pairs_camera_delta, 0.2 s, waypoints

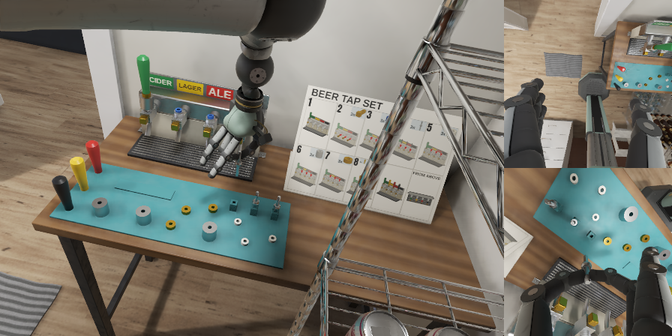R -33 -23 816, -17 76 63, -81 26 -53, 2, tips 0 -12 129, 23 87 141, 0 8 130, -23 86 141. L -583 -461 606, -12 74 66, 98 21 -5, 126, tips 0 76 145, 23 -74 147, 0 -74 147, -23 -74 147. Base. Camera 671, 12 -74 -66

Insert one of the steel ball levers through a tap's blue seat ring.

R: position x=+3 y=-50 z=+3 rotation rx=-0.2 ry=+0.0 rz=-0.1 grip=-2 thumb thumb_x=+0 thumb_y=+7 thumb_z=-3 index index_x=+0 index_y=+3 index_z=-2 middle middle_x=+0 middle_y=-12 middle_z=-7 ring ring_x=+0 ring_y=-4 ring_z=+3 | L: position x=+0 y=+0 z=+2 rotation rx=-0.1 ry=+0.0 rz=+0.0 | base forward=+0 left=+0 turn_left=+0.0
